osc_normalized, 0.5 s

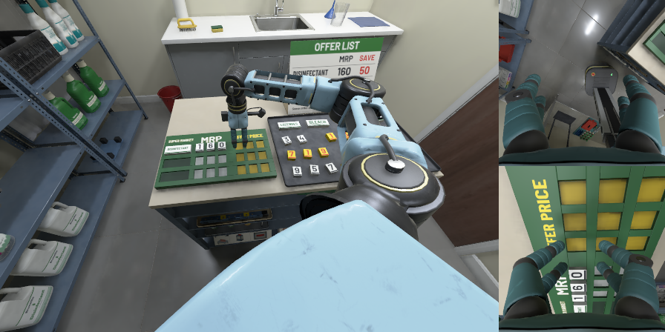R 482 -309 73, 1 0 -100, -82 57 -1, 47, tips 19 -31 131, 19 31 131, -19 31 131, -19 -31 130. L 472 273 277, 0 0 -100, 0 -100 0, 112, tips 19 66 131, 19 -66 131, -19 -66 131, -19 66 131. Base. Head -40 54. Camera 110 -47 528, 44 -37 -81, -64 -77 0

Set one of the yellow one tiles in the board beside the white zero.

[-0.493, -0.477, -0.001, 0.000, 0.016, -0.132, 0.16, 0.000, 0.000, 0.000, 0.000, 0.000, 0.000, 0.000, 0.000, 0.000, 0.000, 0.000, 0.000, -0.001, -0.003, 0.001, 0.000, 0.000, 0.000, -1.00, 0.000, 0.000, 0.000, 0.000, 0.000, 0.000, 0.000, 0.000, 0.000, 0.000, 0.000, 0.000, 0.000, 0.000, 0.000, 0.000, 0.000]
